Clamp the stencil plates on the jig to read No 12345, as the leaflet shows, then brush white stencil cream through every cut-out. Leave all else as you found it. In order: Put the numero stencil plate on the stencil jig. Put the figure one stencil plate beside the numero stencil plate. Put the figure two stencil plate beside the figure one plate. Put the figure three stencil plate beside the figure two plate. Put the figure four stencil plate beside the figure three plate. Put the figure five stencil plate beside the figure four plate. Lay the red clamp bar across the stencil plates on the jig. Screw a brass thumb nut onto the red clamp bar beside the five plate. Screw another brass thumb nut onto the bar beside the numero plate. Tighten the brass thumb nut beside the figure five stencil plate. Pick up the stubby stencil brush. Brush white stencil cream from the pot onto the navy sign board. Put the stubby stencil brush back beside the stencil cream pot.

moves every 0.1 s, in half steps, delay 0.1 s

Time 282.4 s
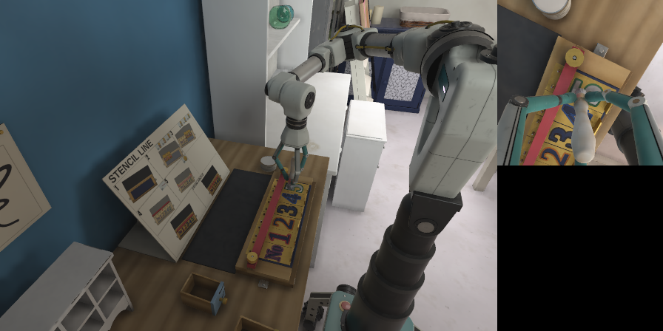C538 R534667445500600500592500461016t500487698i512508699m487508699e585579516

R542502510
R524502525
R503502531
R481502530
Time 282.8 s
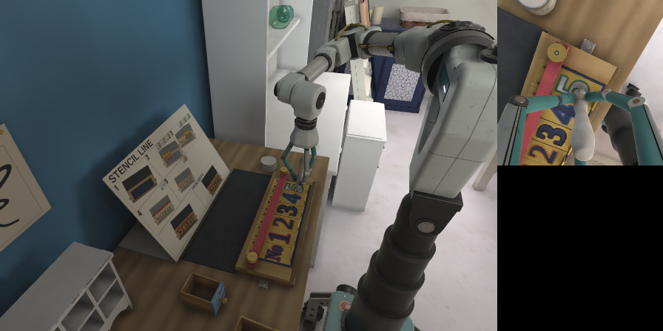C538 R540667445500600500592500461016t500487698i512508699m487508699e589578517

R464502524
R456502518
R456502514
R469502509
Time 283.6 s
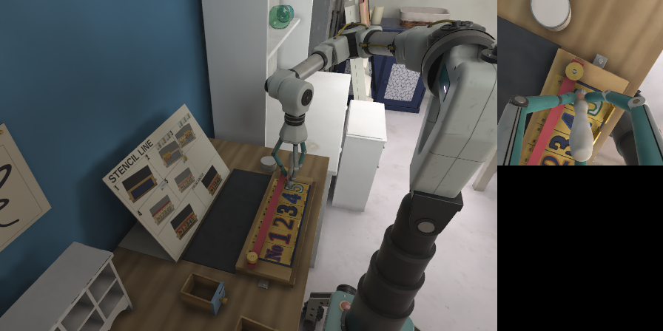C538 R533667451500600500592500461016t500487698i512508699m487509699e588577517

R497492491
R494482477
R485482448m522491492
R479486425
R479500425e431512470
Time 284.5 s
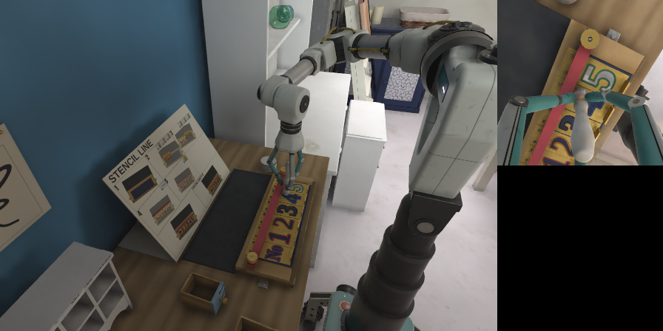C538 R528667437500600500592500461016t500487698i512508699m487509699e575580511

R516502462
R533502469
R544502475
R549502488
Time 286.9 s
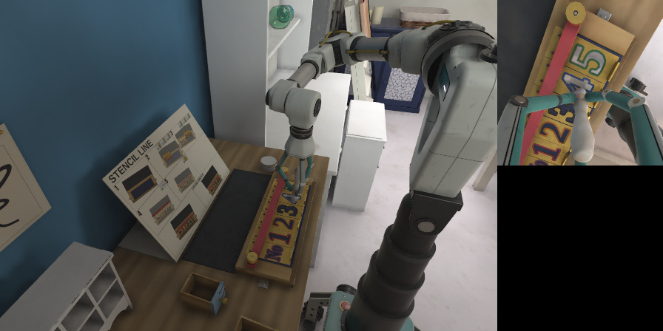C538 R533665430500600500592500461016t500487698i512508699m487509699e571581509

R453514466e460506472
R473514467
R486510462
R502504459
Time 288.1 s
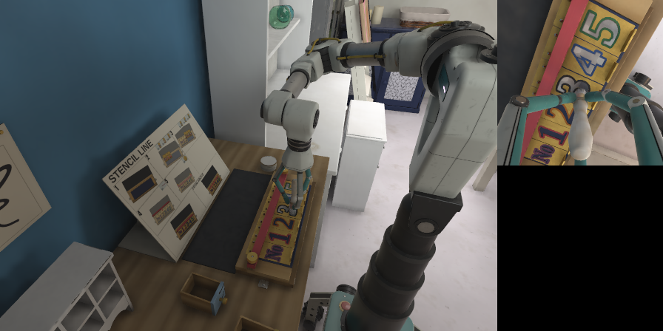C538 R532667418500600500592500461016t500487698i512507699m487508699e561584501

R464502524
R454502513
R454502502
R469502484
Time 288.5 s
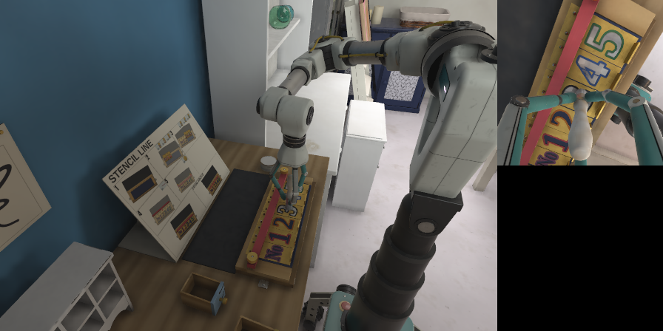C538 R528667422500600500592500461016t500487698i512508699m487509699e563583503

R485502469
R508502465
R531502467e491504493
R546502475
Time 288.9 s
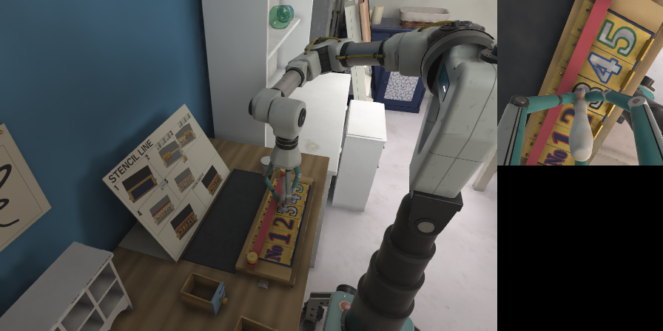C538 R524667419500600500592500461016t500487698i512507699m487509699e559584500

R554502484
R547502500
R535502515
R521502516
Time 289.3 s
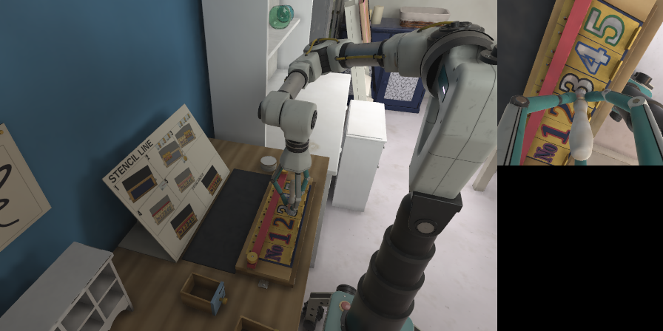C538 R531667417500600500592500461016t500487699i512507699m487508699e559585500

hold
R506502504
hold
hold
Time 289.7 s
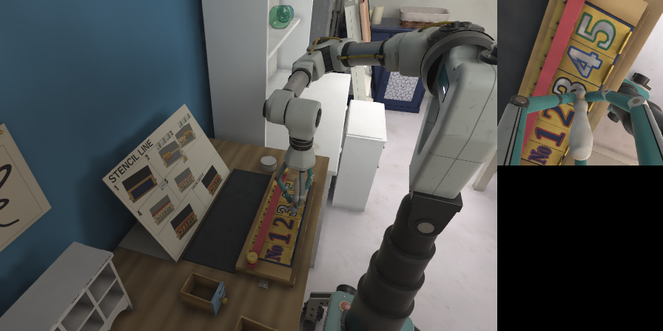C538 R533667419500600500592500461016t500487699i512507699m487508699e561584502

hold
R493492494
R482484485
R455482470t500510497i477493492
R433486456
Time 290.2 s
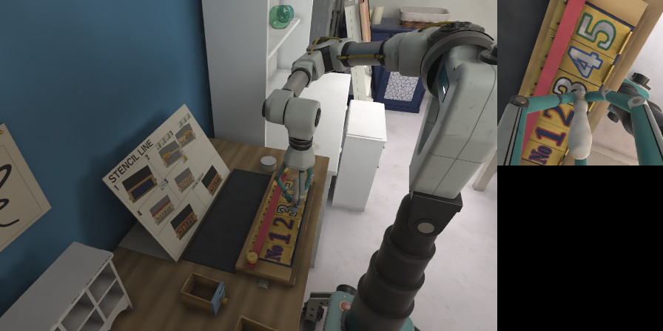C538 R532666418500600500592500461016t500487699i512507699m487508699e561584502

R430498455
R442508459
R461514463
R478512463
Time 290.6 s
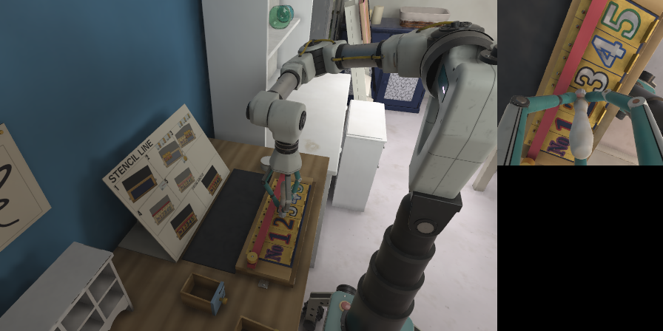C538 R522666412500600500592500461016t500487699i512508699m487509699e553585495

R496508461
R511504462
R528502466
R542502474
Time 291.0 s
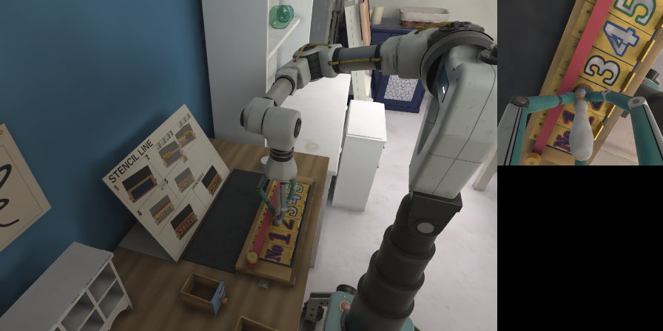C538 R520667407500600500592500461016t500487699i512508699m487509699e548586490

R550502486e507502506
R549502499
R536502517
R517502530500500500500
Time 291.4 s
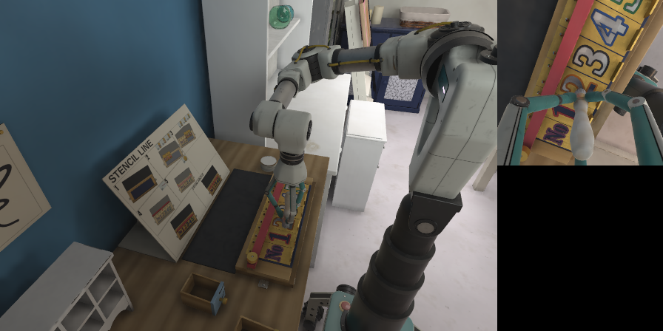C538 R526667404500600500592500461016t500487699i512508699m487508699e548587489

R493502532
R472502527
R458502518
R452502509
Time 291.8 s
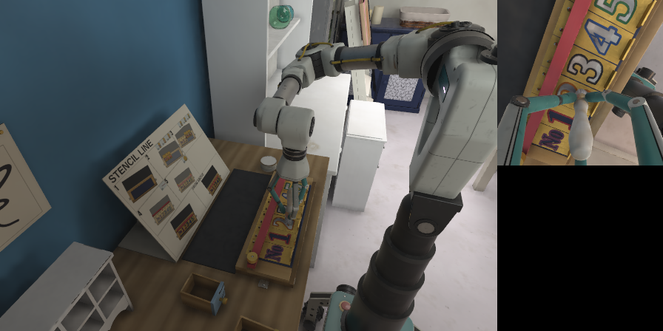C538 R526667408499600500592500461016t500488698i512509699m487509699e551586493

R460502491
R473502474
R498502465
R524502466
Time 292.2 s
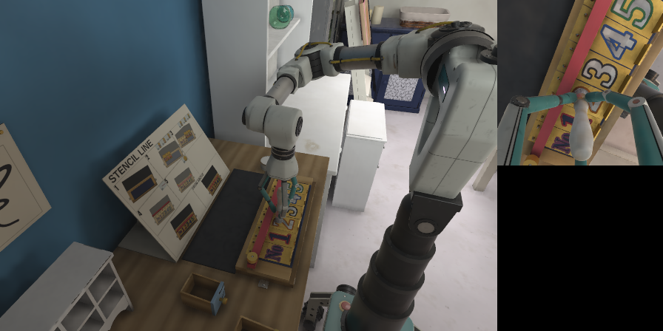C538 R520667408500600500592500461016t500488698i512508699m487509699e550586491

R543502473
R553502481
R548502497
R538500510i478491491m522491492
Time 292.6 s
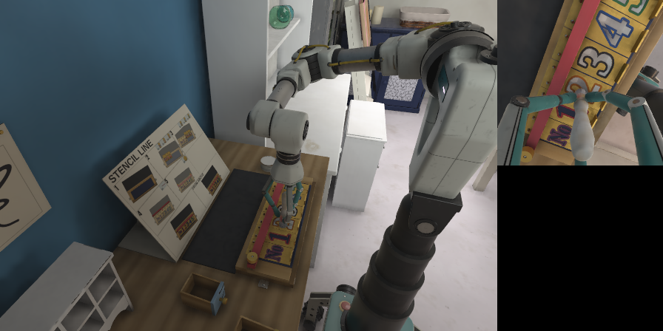C538 R524667404499600500592501461016t500487699i512508699m487509699e548587489

R514492508
R487484494
R453482470
R431488453
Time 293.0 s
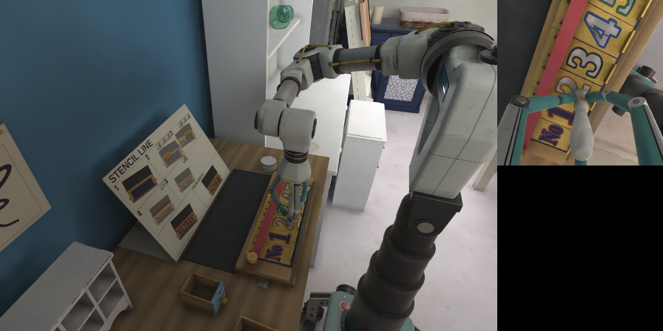C538 R527666405499600500592500461016t500488699i512508699m487509699e549587490

R434502454e459494453
R450512463e472500464
R469514467
R482510462
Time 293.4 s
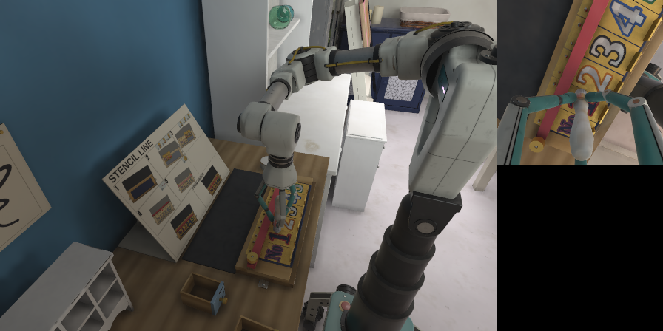C538 R517666398500600500592500461016t500488699i512508699m487509699e543586483

R500506460
R518502461
R535502468
R547502476
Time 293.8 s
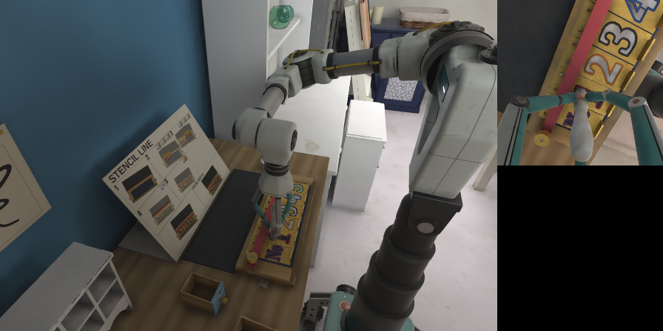C538 R515667393500600500592500461016t500487699i512508699m487509699e539587478

R550502490
R545502507
R527502522
R509502531
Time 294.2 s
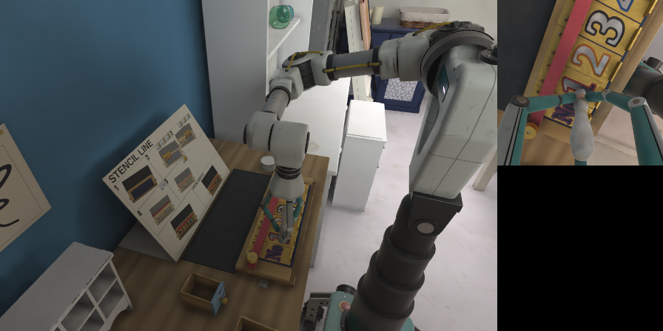C538 R522667390499600500592501461016t500487699i512508699m487509699e540588477

R484502531
R467502525
R456502514
R454502502
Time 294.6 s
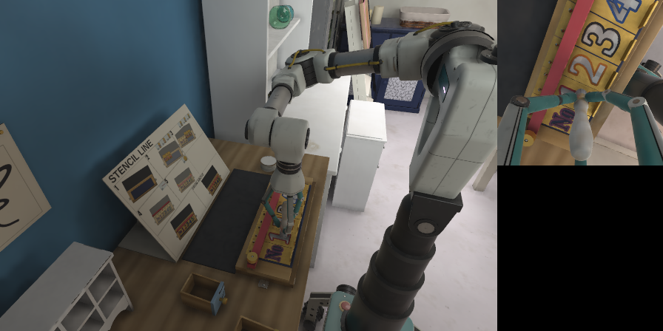C538 R521667395499600500592500461016t500488698i512508699m487509699e542588481

R467502485
R483502470
R508502465
R531502467
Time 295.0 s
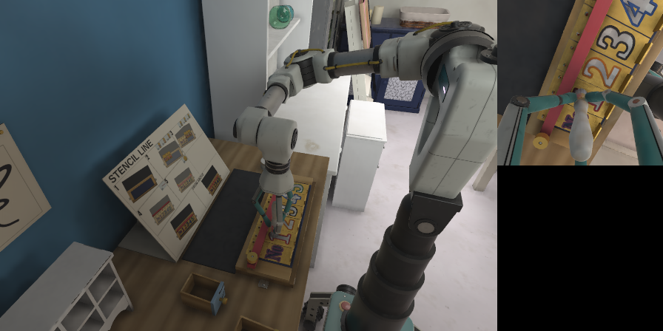C538 R515667394500600500592500461016t500488698i512508699m487509699e540587479

R547502476
R554502484
R547504500
R535504513
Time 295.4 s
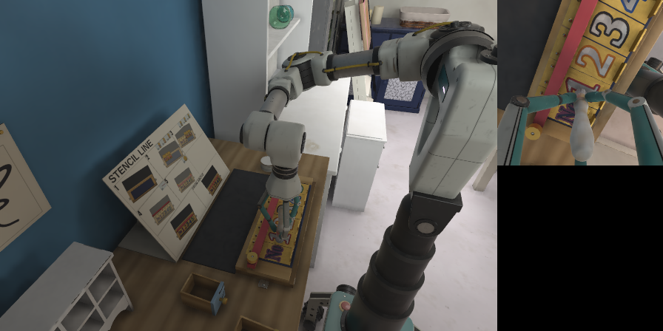C538 R520667390499600500592501461016t500487699i512508699m487509699e539589477

R521502518
hold
hold
hold
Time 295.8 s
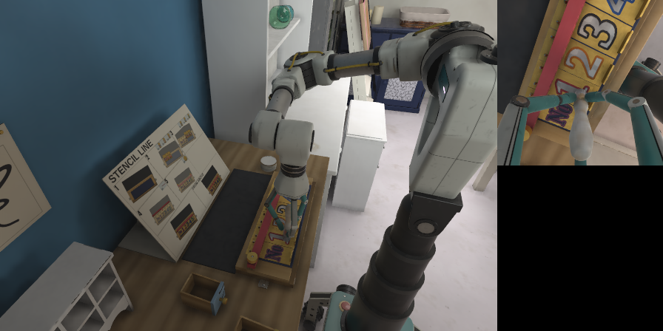C538 R524667392499600499592501461016t500487699i512508699m487509699e541589479

hold
R495492493
R484484485
R460482466
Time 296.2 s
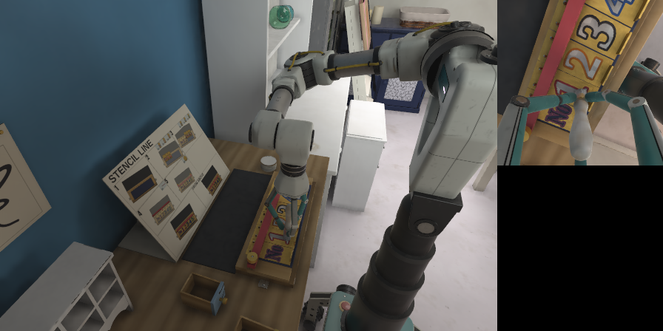C538 R524667392500600500592500461016t500487699i512508699m487509699e541589479

R440488452
R439502450
R453512458
R469514462
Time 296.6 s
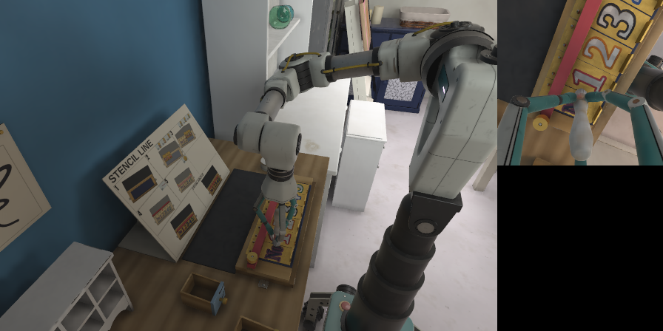C538 R516666386500600500592500461016t500487699i512508699m487509699e537588473

R482512462
R496506459
R511502460
R528502471
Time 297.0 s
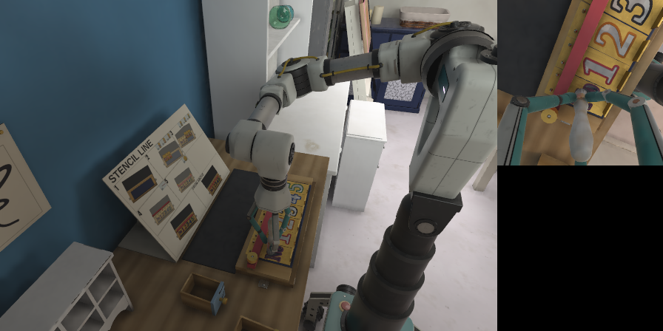C538 R513667380500600500592500461016t500487699i512508699m487509699e534589466

R539502486
R538504510i478491492m522492492
R527504528e514494533
R502502535
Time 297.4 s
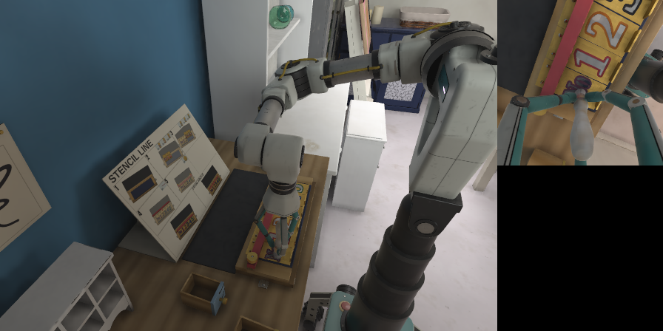C538 R517667378499600500592500461016t500487699i512508699m487509699e533590465

R479502531
R466502512
R465502492
R480502473
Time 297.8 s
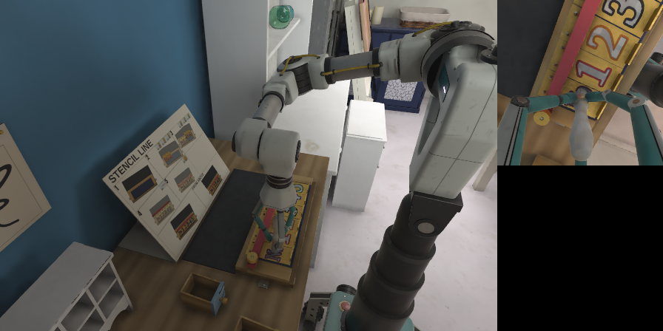C538 R515667382500600500592500461016t500488698i512508699m487509699e535588469

R496504465
R520502467
R535504479
R538504499
